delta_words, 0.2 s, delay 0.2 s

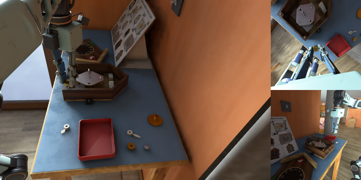R -167 387 462, 1 100 0, 94 -1 -34, 22. Camera 540, 9 66 75, 99 -13 0

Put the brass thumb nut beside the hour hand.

R right 6 down 2 near 99 cw 6 tipleft 1 close 22
